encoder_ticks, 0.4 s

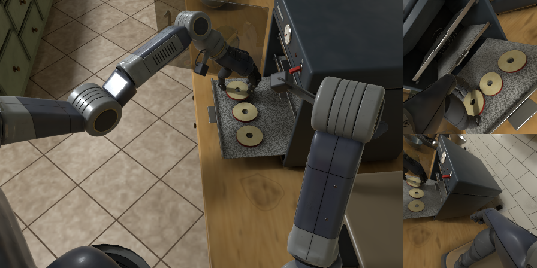R joints 35 66 -27 99 37 -116 15, 526 -273 281, 0 0 -100, 100 0 0, 96, tips 15 -12 123, 21 106 124, 4 106 125, -13 107 122, -28 104 102. L joints -6 64 -1 36 26 -70 -54, 711 62 79, 12 6 -99, -57 82 -2, 58, tips 15 -9 124, 21 -80 126, 4 -83 126, -12 -76 122, -27 -78 109. Torso joints 656. Camera 83 -352 807, 47 41 -78, 65 -76 -1
2442,2800,1745,3171,2469,733,2223,96,15,-12,123,21,106,124,4,106,125,-13,107,122,-28,104,102,1982,2780,2040,2457,2339,1249,1437,58,15,-9,124,21,-80,126,4,-83,126,-12,-76,122,-27,-78,109,656

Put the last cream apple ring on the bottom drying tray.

2442,2800,1745,3170,2469,733,2223,96,15,-12,123,21,106,124,4,106,125,-13,107,122,-28,104,102,1975,2808,2039,2361,2315,1342,1470,51,15,-13,124,21,-81,126,4,-79,125,-12,-76,122,-27,-78,109,656
